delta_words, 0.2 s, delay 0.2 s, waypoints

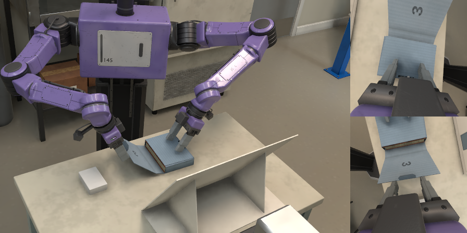R -87 925 1076, 35 92 19, 49 0 -87, 60. L 95 960 1177, -43 87 -24, -48 0 88, 56. Camera 1010, 6 58 81, 100 -10 0

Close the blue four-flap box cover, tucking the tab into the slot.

R right 70 up 40 away 40 tipaway 2 tipright 3 L down 6 tipright 1 open 1
